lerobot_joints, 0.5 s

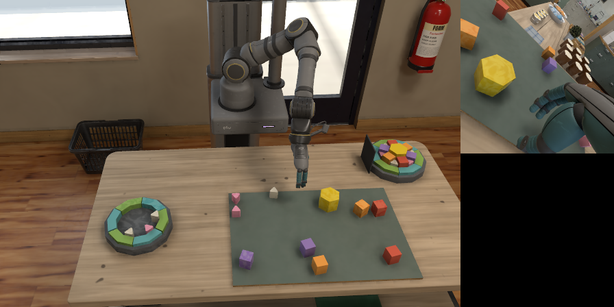R joints -81 55 -75 105 61 38 -7, 511 173 77, -9 1 -100, 98 -15 -9, 36, tips 12 15 105, 21 64 106, 6 64 106. Torso joints 561. Base. Camera 1418 -65 974, -75 2 -66, 4 100 -1
{"j1.pos": -81.3, "j2.pos": 55.2, "j3.pos": -75.3, "j4.pos": 104.7, "j5.pos": 61.4, "j6.pos": 38.3, "j7.pos": -6.6, "grip.pos": 45, "thumb_x.pos": 12.2, "thumb_y.pos": 15.0, "thumb_z.pos": 104.6, "index_x.pos": 20.7, "index_y.pos": 63.9, "index_z.pos": 105.9, "middle_x.pos": 5.8, "middle_y.pos": 64.0, "middle_z.pos": 105.6, "t1.pos": 561.3, "forward.pos": 0.0, "left.pos": 0.0, "turn_left.pos": 0.0}

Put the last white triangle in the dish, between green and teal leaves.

{"j1.pos": -81.1, "j2.pos": 54.8, "j3.pos": -75.3, "j4.pos": 105.1, "j5.pos": 61.6, "j6.pos": 38.0, "j7.pos": -7.2, "grip.pos": 45, "thumb_x.pos": 12.4, "thumb_y.pos": 15.0, "thumb_z.pos": 104.6, "index_x.pos": 20.7, "index_y.pos": 64.0, "index_z.pos": 105.9, "middle_x.pos": 5.8, "middle_y.pos": 64.1, "middle_z.pos": 105.6, "t1.pos": 561.3, "forward.pos": 0.1, "left.pos": -25.5, "turn_left.pos": 0.0}
